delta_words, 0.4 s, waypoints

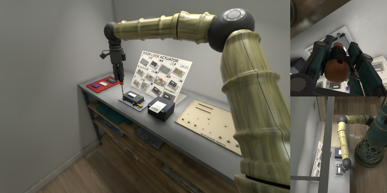R -153 294 667, 1 100 1, -7 -1 100, 30. Base. Camera 490, 0 55 83, 100 0 0

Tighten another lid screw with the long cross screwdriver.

R left 1 down 3 away 6 cw 52 tipleft 1 close 30 B500500500
